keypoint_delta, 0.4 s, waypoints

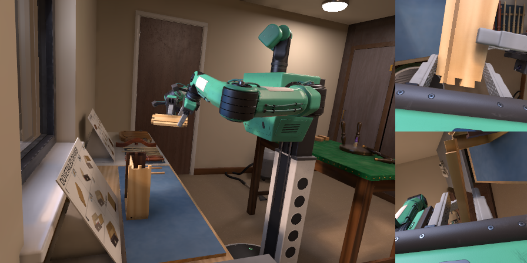R -115 169 1183, 5 41 -91, -3 91 41, 36. L -64 168 1157, -37 85 38, -5 -42 90, 75. Base. Camera 506, 2 19 98, 100 -9 0

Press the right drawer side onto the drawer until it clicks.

R503511480499500501499500501 L501500500500503492498495510 B500500500
